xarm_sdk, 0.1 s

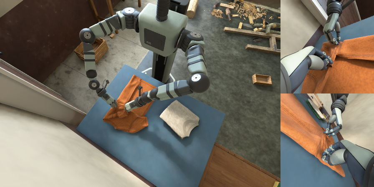R 561 -71 846, 8 30 -95, 20 93 31, 0, tips 13 35 104, 18 46 105, 3 45 105, -10 41 102. L 531 34 867, 3 -21 -98, -81 56 -14, 0, tips 12 -52 96, 18 -38 102, 5 -44 104, -11 -41 102. Base. Camera 690 267 1748, -30 -23 -93, -51 86 -5
right.set_servo_cartesian([560.5, -70.7, 846.0, 162.1, 0.7, 167.7])
right.set_gripper_position(0)
right.move_thumb(13.2, 34.9, 103.7)
right.move_index(17.5, 46.2, 104.7)
right.move_middle(3.4, 45.2, 105.4)
right.move_ring(-10.3, 40.9, 102.5)
left.set_servo_cartesian([531.4, 34.5, 867.0, -171.7, -8.8, -125.9])
left.set_gripper_position(0)
left.move_thumb(12.4, -51.8, 95.6)
left.move_index(17.9, -37.9, 101.5)
left.move_middle(5.1, -44.4, 104.3)
left.move_ring(-10.5, -41.0, 102.0)
base.move(0.0, 0.0, 0.0)

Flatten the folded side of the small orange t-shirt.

right.set_servo_cartesian([560.7, -70.8, 845.2, 162.1, 0.7, 167.7])
right.set_gripper_position(3)
right.move_thumb(12.3, 32.7, 103.5)
right.move_ring(-10.3, 40.7, 102.4)
left.set_servo_cartesian([528.2, 36.7, 863.3, -171.1, -8.5, -128.4])
left.set_gripper_position(3)
left.move_thumb(17.1, -65.5, 85.5)
left.move_index(16.0, -26.6, 95.1)
left.move_middle(4.5, -35.1, 99.5)
base.move(0.1, 0.0, 0.0)
